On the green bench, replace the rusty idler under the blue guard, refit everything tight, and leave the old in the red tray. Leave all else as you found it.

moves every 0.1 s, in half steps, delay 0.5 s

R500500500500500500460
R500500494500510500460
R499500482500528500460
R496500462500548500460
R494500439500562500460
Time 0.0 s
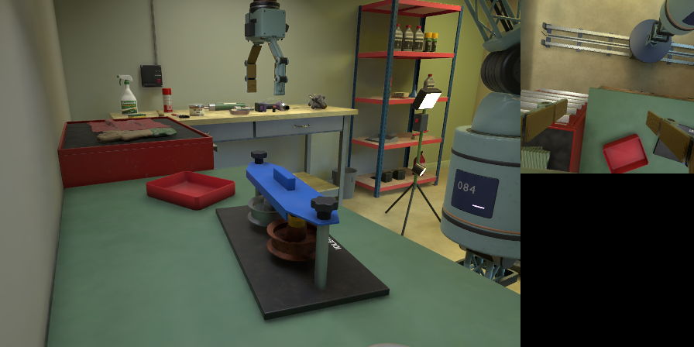C516 R505517532500600500545500410176e596359515

R494500420500568500460
R493500411500570500460
R491500406500570500460
R492500404498570499460
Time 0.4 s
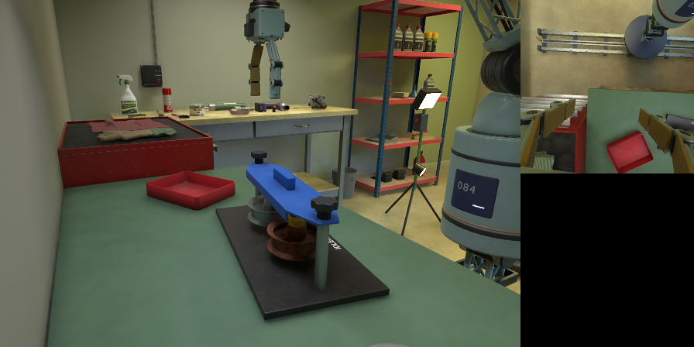C516 R504517530500600500532500405142e596359515

R492502404497568501470
R491502406497570501500
R492502404497570501500
R491504406496570500500
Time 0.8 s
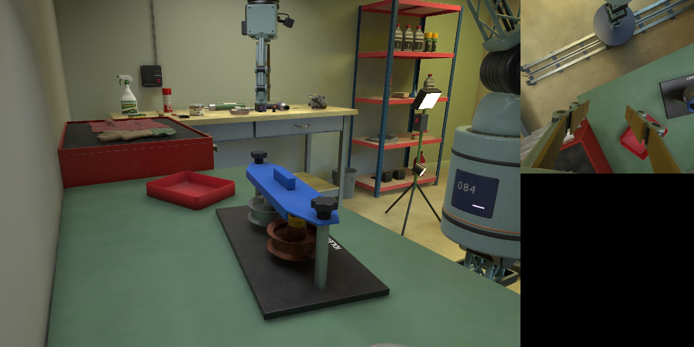C516 R503517513500600501483501402084e595359507

R494506405496570500500
R491506406497568501500
R491508406497568501500
R491508406497570501500
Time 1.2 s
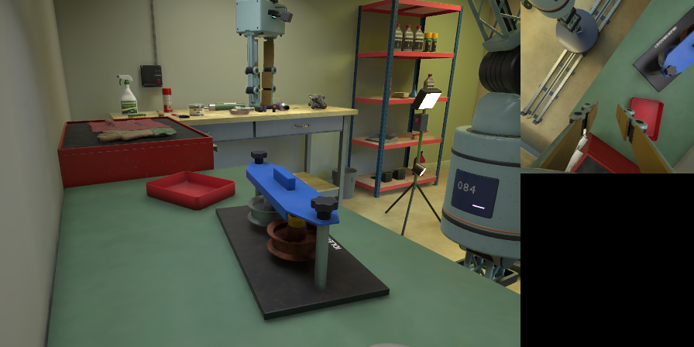C516 R501517493500600502437501422047e594359497

R491512406497570501500
R493516406497568501500
R493520406495570502500
R491524410495570502500
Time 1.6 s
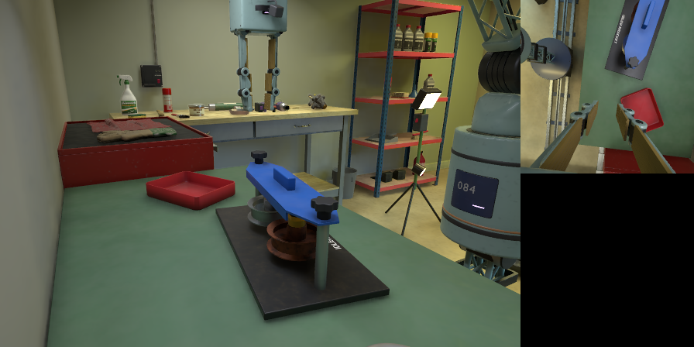C516 R500518476500600502410501457047e592361488

R494532420497572501500
R493540432497570501500
R495536459497558501500
R498526484497540503500
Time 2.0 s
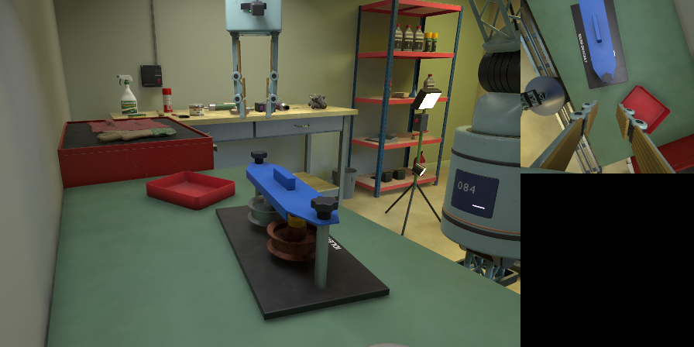C516 R498521453501600502401500512047e589365477

R500514496497520501500
hold
hold
hold
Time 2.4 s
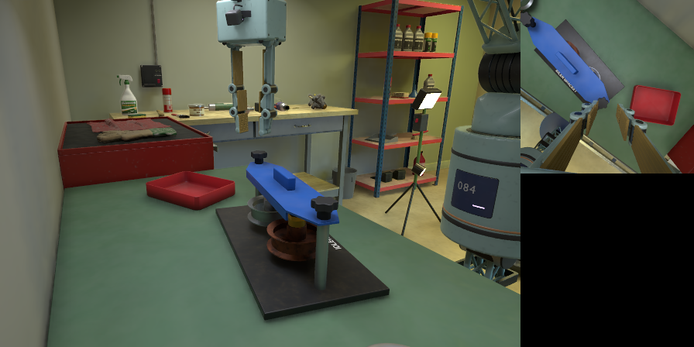C516 R497528438501600502420500559047e585370468

hold
R502502501
R512516503
R523532503
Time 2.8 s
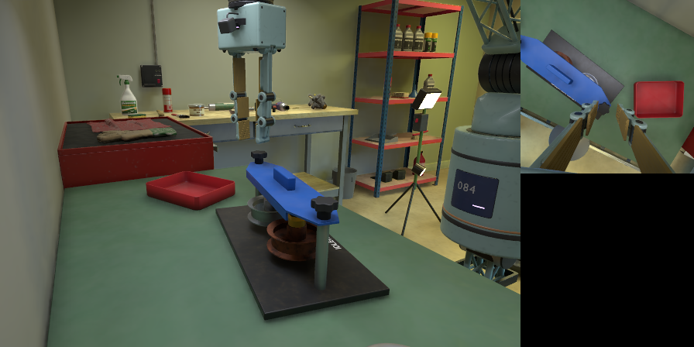C516 R496530436500600501428500570047e583371466

R519538501
R508532501
R500524500
R500518500
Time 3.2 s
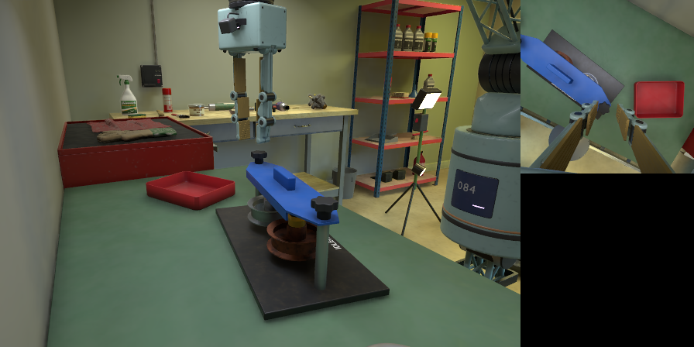C516 R497530437500600500428500569047e583371466

R500510500
hold
hold
R500498500499500502460
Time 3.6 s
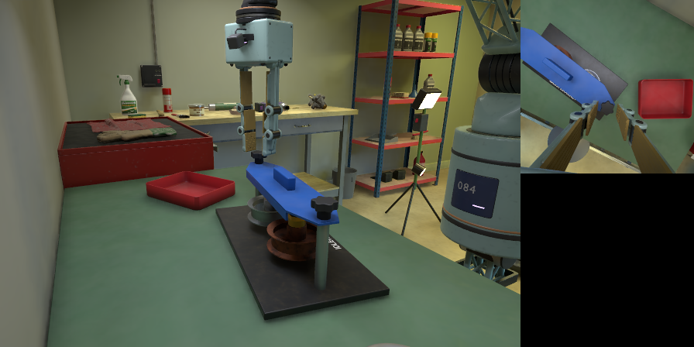C516 R500538437500600501428500569047e582373465

R500498500499500502460
R502500501500500500460
R500500500500500500460
R500500500500500500467
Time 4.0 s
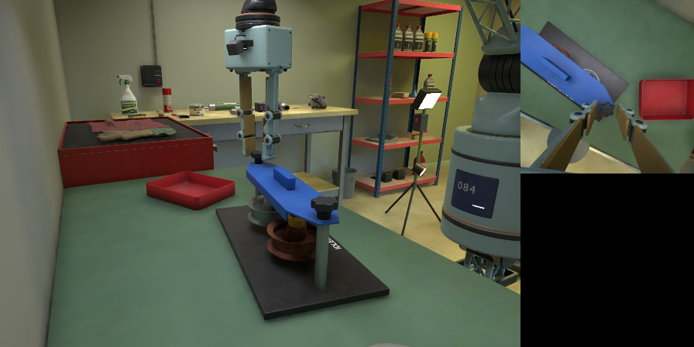C516 R500540437500600500428500569047e580374465

hold
hold
hold
R500500500500494500500
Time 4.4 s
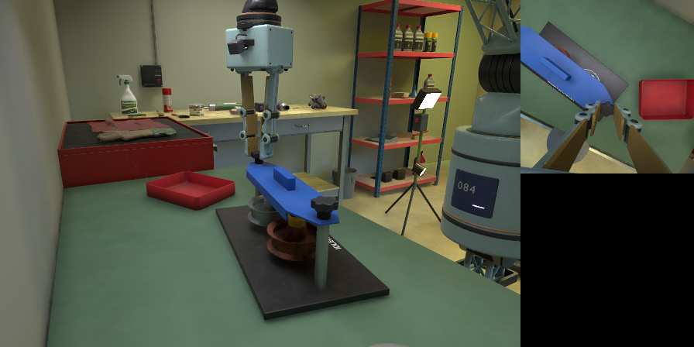C516 R500540437500600500428500569032e581373465

R500500500500466500500
R500500500500434500500
R500500500500418500500
R500500500500416500500
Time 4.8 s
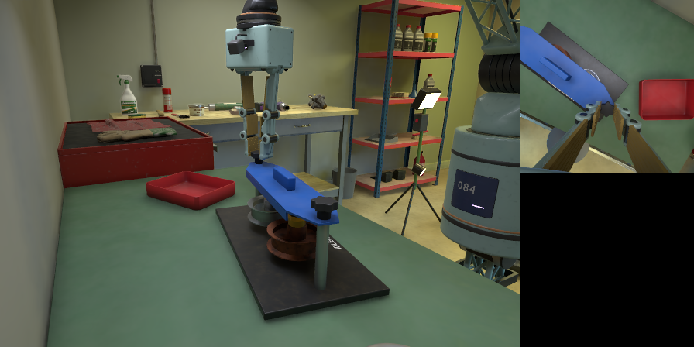C516 R500540437500600500428500569031e581373465

R500500500500416500500
R498500499500416500500
R498500499500414500500
R498500499500414500500
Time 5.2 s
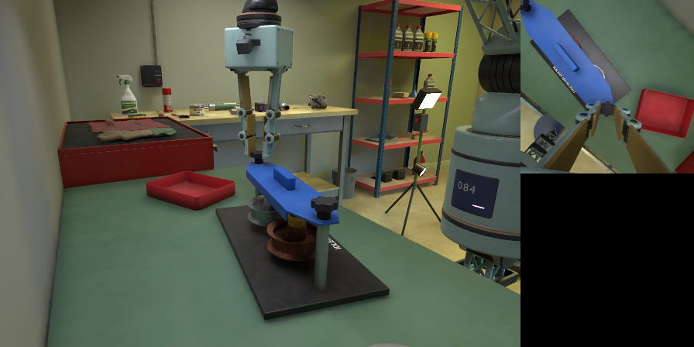C516 R500540437500600500410500543031e581373465

R498500499500416500500
R498500499500416500500
R498500499500414500500
R498500499500416500500
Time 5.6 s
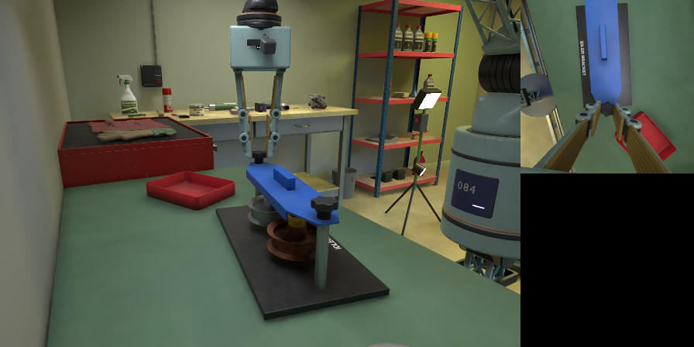C516 R500540437500600500401500484031e581373465

R498500499500416500500
R498500499500416500500
R498500499500414500500
R498500499500414500500
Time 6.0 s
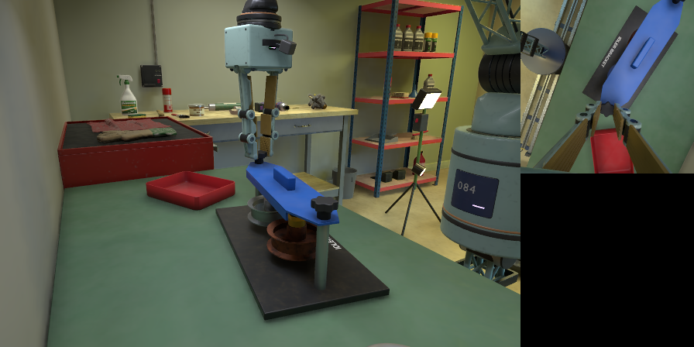C516 R500539437500600500429500429031e581373465

R498500499500416500500
R498500499500416500500
R498500499500416500500
R498500499500416500500
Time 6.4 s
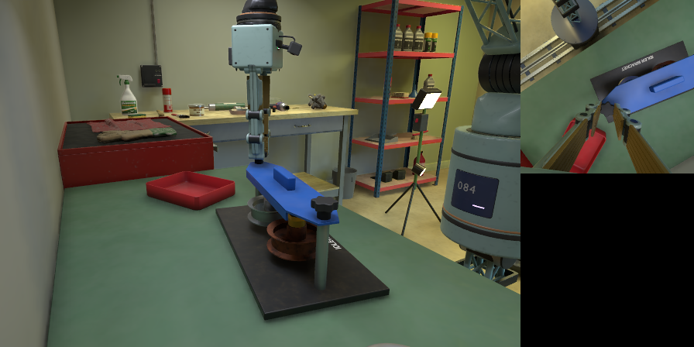C516 R500539437500600500483500401031e581373465

R498500499500416500500
R498500499500416500500
R498500499500416500500
R498500499500416500500
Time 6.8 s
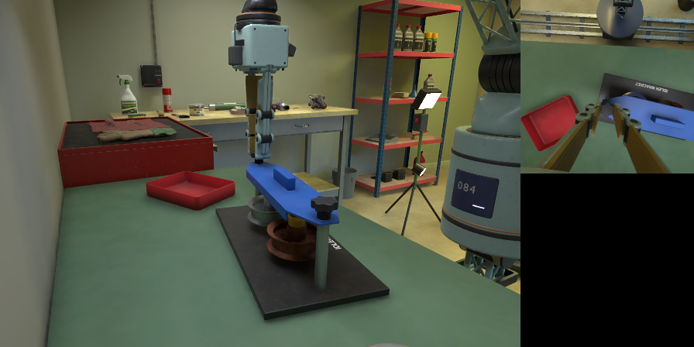C516 R500539437500600500544500410031e581373465

R498500499500416500500
R498500499500416500500
R498500499500416500500
R498500499500416500500
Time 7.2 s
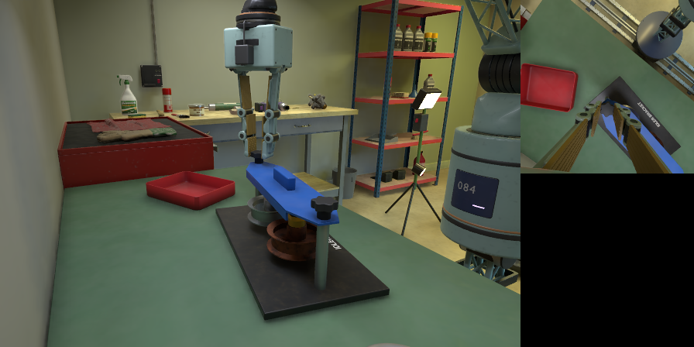C516 R500539437500600500588500452031e580373465

R500500500500416500500
R500500500500414500500
R500500500500414500500
R500500500500416500500
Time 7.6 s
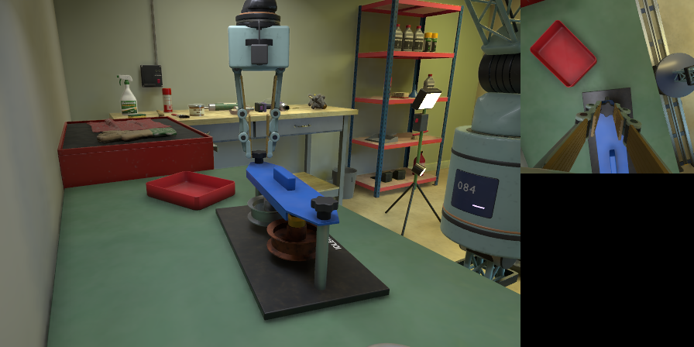C516 R500539437500600500599500511031e580374465

R500500500500416500500
R500500500500416500500
R500500500500416500500
R500500500500416500500
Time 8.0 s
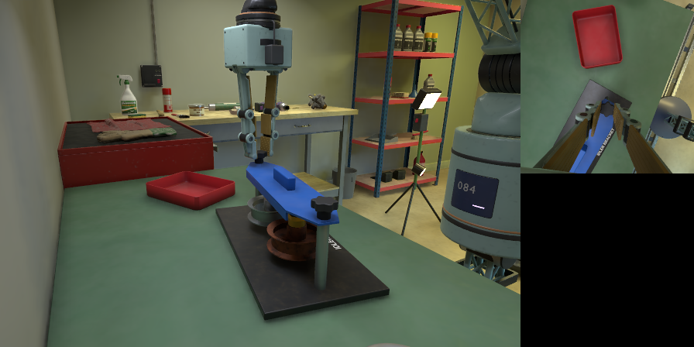C516 R500539437500600500574500567031e580373465

R500500500500436500500
R500500500500470500500
hold
hold
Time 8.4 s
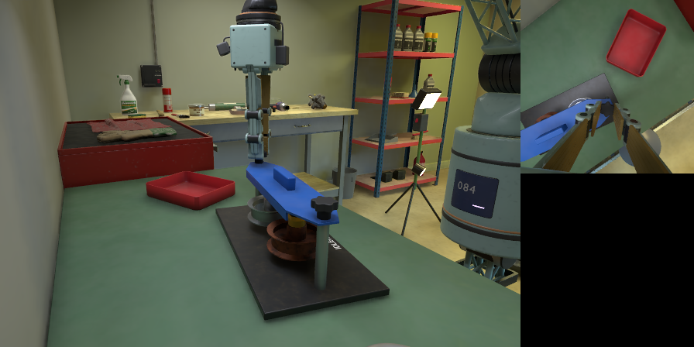C516 R500539437500600500529500596031e581373465

R500500500500500500513
hold
hold
hold
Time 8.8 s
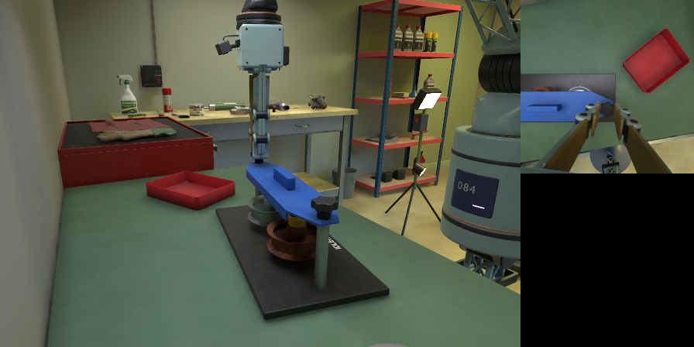C516 R500539437500600500486500599031e581373465

R500500500500508500500
R500500500500538500500
R500500500500568500500
R500500500500582500500
R500500500500584500500
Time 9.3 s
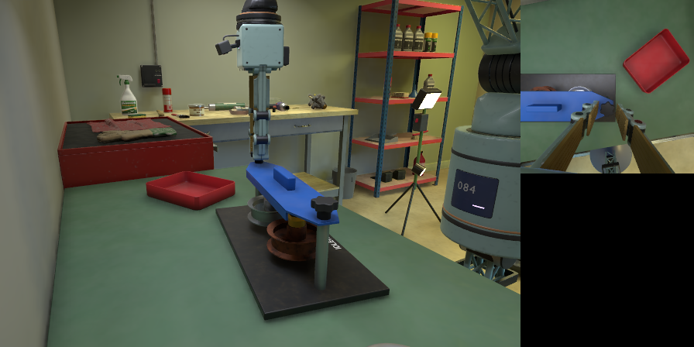C516 R500539437500600500485500599044e581373465

R500500500500586500500
R500500500500586500500
R500500500500584500500
R500500500500584500500
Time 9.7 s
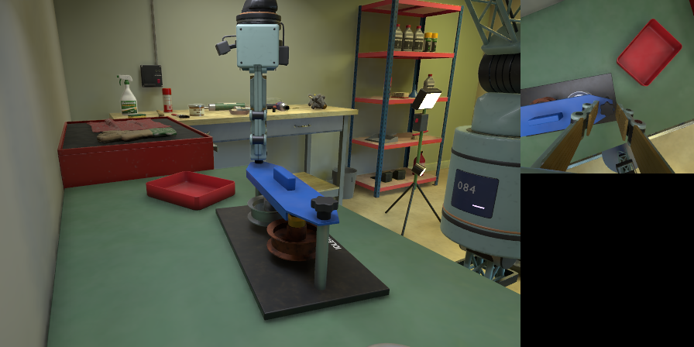C516 R500539437500600500511500599044e581373465

R500500500500584500500
R500500500500584500500
R500500500500586500500
R500500500500586500500
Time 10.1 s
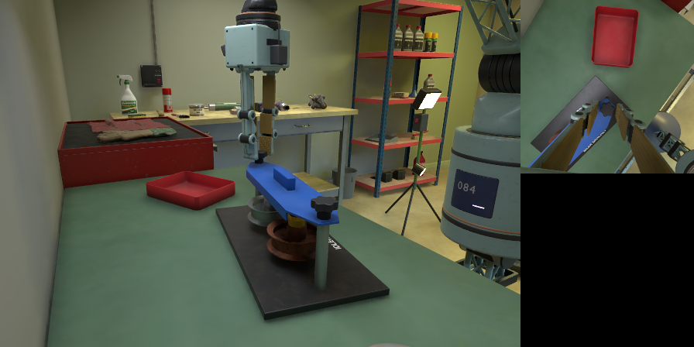C516 R500539437500600500567500575044e581373465

R500500500500584500500
R500500500500584500500
R500500500500584500500
R500500500500584500500
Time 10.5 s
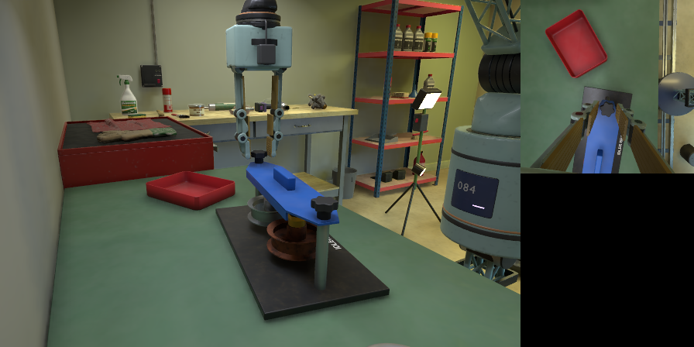C516 R500539437500600500598500522044e581373465

R500500500500584500500
R500500500500586500500
R500500500500586500500
R500500500500584500500
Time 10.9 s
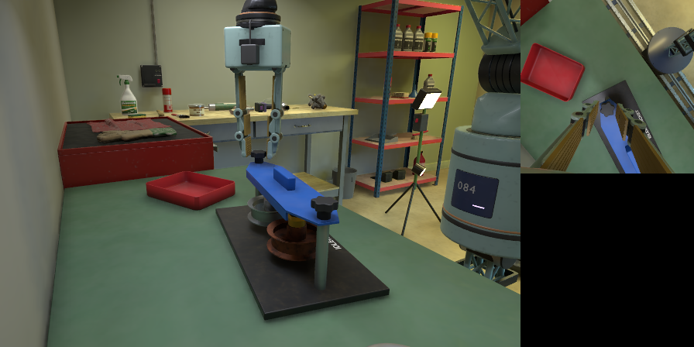C516 R500539437500600500592500461044e581373465

R500500500500584500500
R500500500500584500500
R500500500500584500500
R500500500500584500500
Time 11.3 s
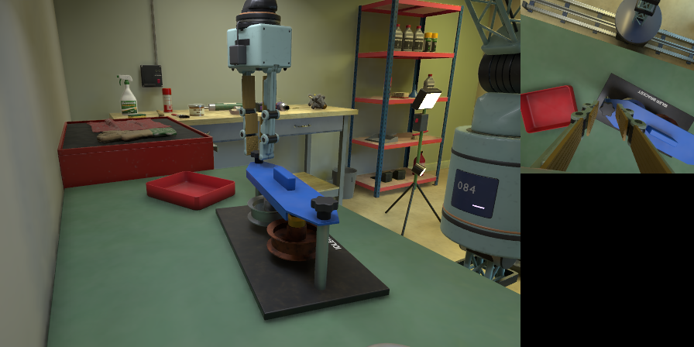C516 R500539437500600500552500415044e581373465

R500500500500584500500
R500500500500584500500
R500500500500586500500
R500500500500586500500
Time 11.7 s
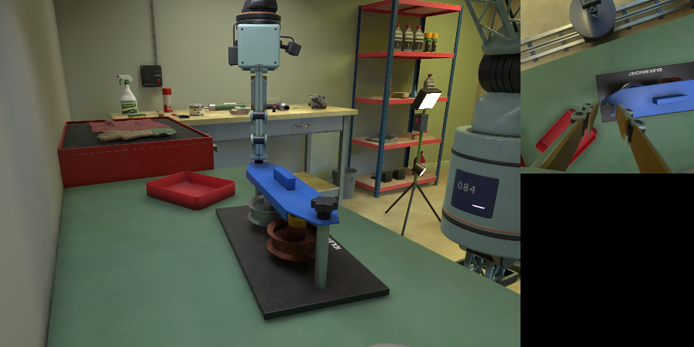C516 R500539437500600500493500400044e581373465

R500500500500584500500
R500500500500584500500
R500500500500584500500
R500500500500584500500
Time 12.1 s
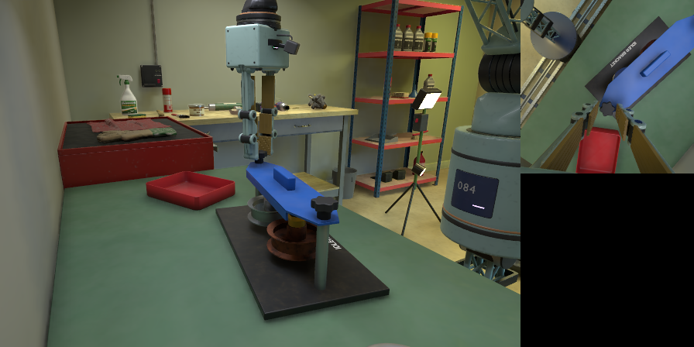C516 R500539437500600500437500422044e581373465

R500500500500584500500
R500500500500572500500
R500500500500542500500
hold
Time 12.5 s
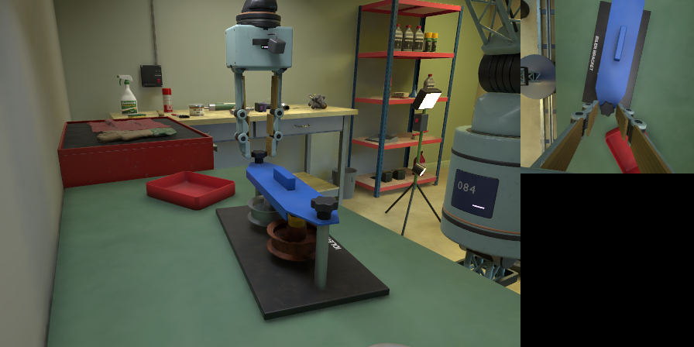C516 R500539437500600500403500474044e581373465

hold
R501500498500498500460
R501500498500498500460
R500500500500500500460
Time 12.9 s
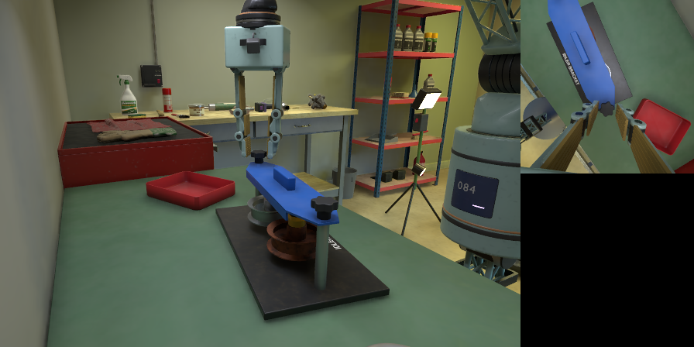C516 R500539437500600500405500532044e580373465

R499500502500500500460
hold
hold
hold
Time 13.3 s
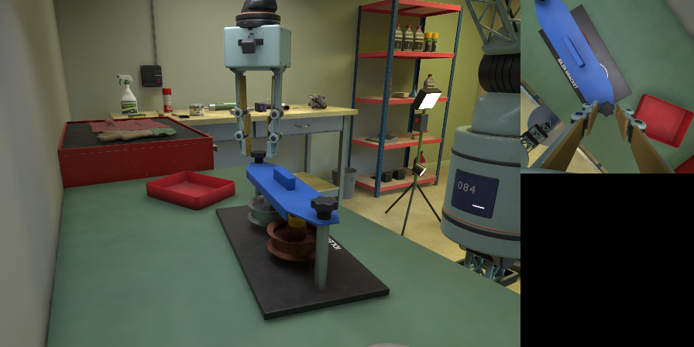C516 R500539437500600500407500537044e581373465

hold
R500500500500488500500
R500500500500456500500
R499500502500426500500
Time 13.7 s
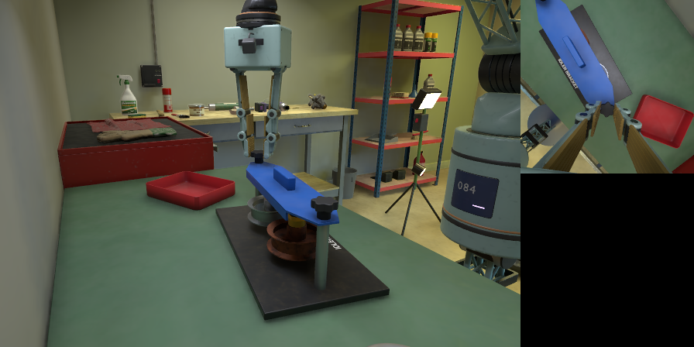C516 R500539437500600500407500537031e581373465

R499500502500416500500
R499500502500416500500
R499500502500416500500
R499500502500416500500
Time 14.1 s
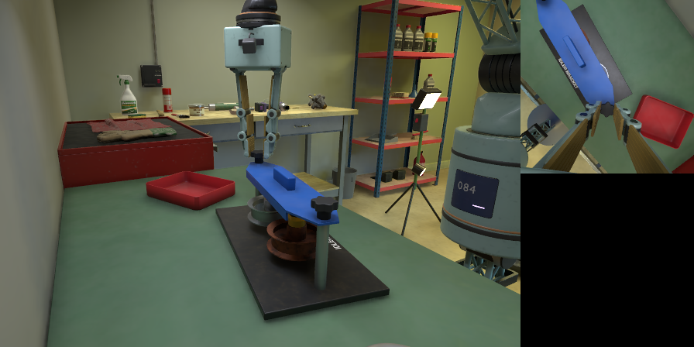C516 R500539437500600500407500536031e581373465

R497500501500414500500
R497500501500414500500
R497500501500416500500
R497500501500416500500
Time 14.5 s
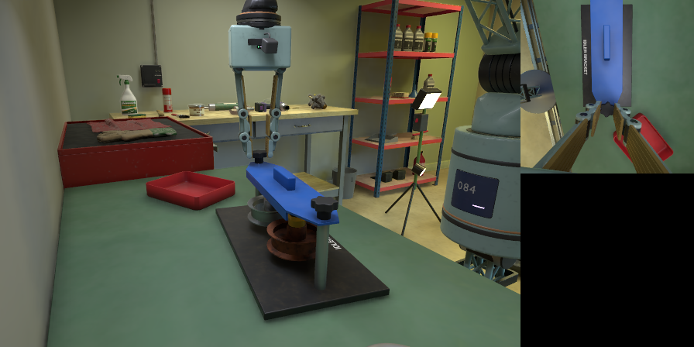C516 R500539437500600500401500486031e581373465

R497500501500416500500
R497500501500414500500
R497500501500414500500
R498500499500414500500
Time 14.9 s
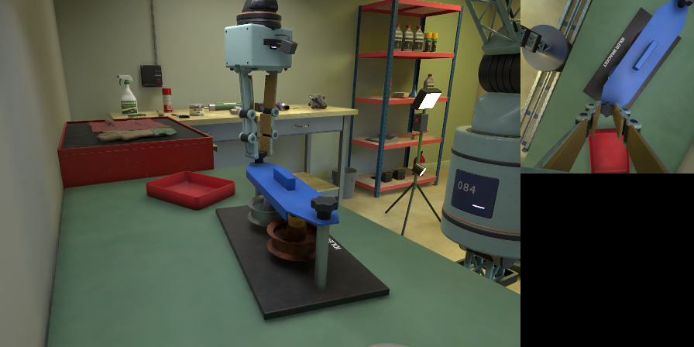C516 R500539437500600500428500431031e581373465

R498500499500416500500
R498500499500416500500
R498500499500414500500
R498500499500416500500
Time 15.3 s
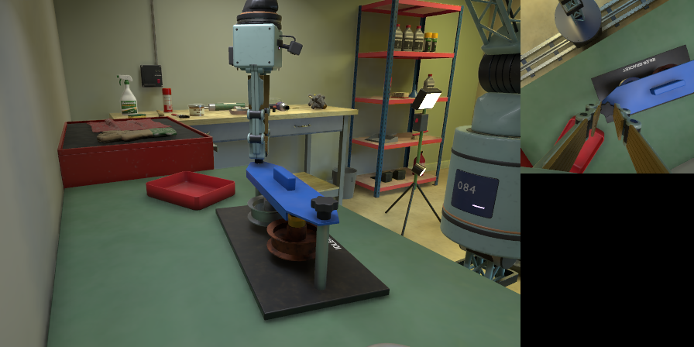C516 R500539437500600500480500402031e581373465

R498500499500416500500
R498500499500414500500
R498500499500414500500
R498500499500416500500
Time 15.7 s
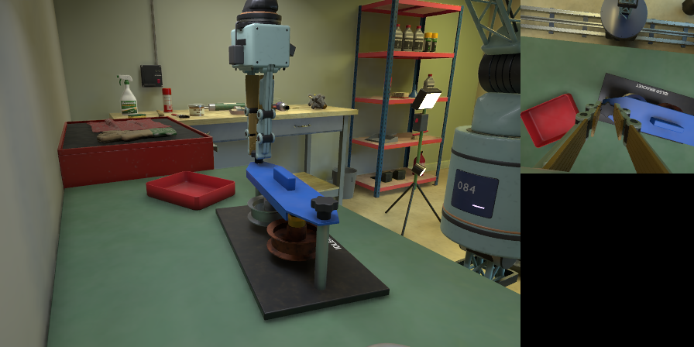C516 R500539437500600500548500412031e581373465

R498500499500416500500
R499500497500414500500
R499500497500414500500
R499500497500416500500
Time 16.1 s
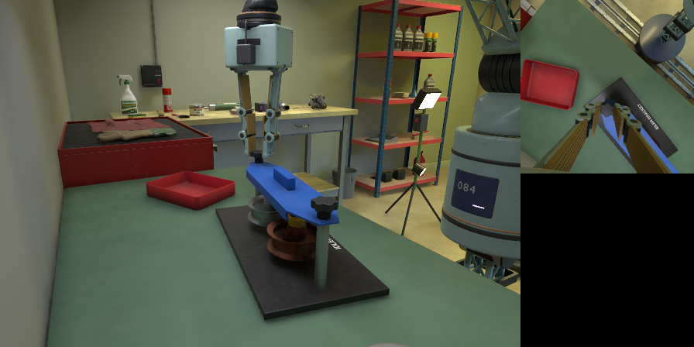C516 R500539437500600500590500457031e581373466

R498500499500416500500
R500500500500416500500
R501500498500414500500
R501500498500414500500
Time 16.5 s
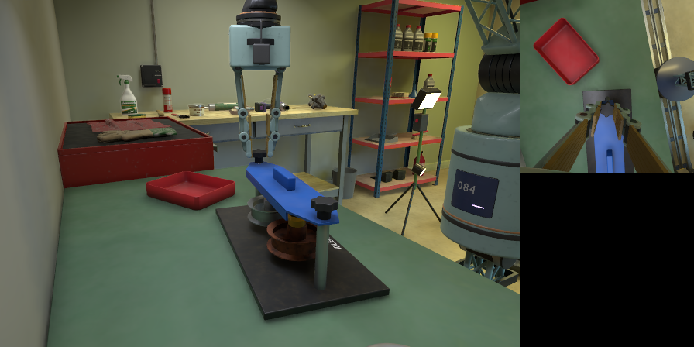C516 R500539437500600500598500517031e581373466

R501500498500414500500
R500500500500416500500
R500500500500416500500
R500500500500434500500
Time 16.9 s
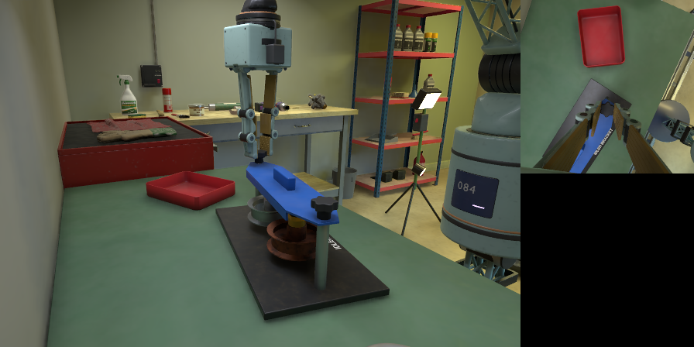C516 R500539437500600500570500571031e581373466

R500500500500466500500
hold
hold
R500500500500500500513
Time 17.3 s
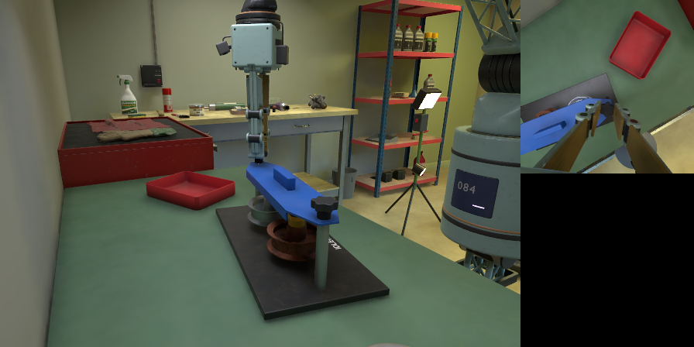C516 R500539437500600500515500599031e581373465

hold
hold
hold
R500500500500506500500
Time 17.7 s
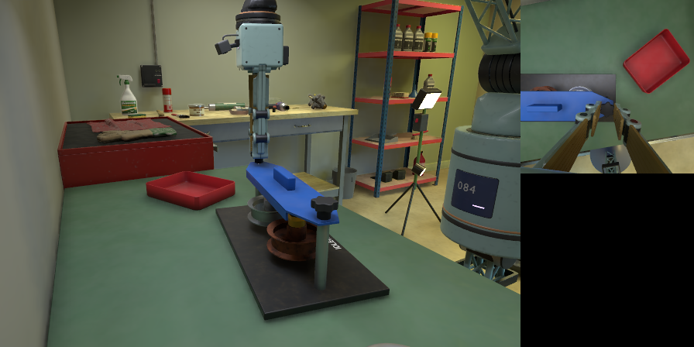C516 R500539437500600500485500599031e581373465

R500500500500534500500
R500500500500566500500
R500500500500582500500
R500500500500586500500
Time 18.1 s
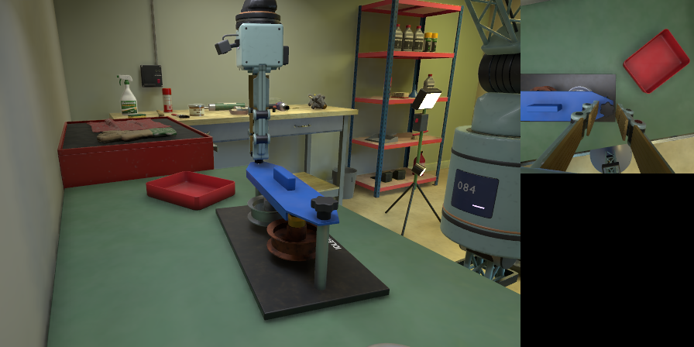C516 R500539437500600500485500599044e581373465

R500500500500586500500
R500500500500584500500
R500500500500584500500
R500500500500584500500
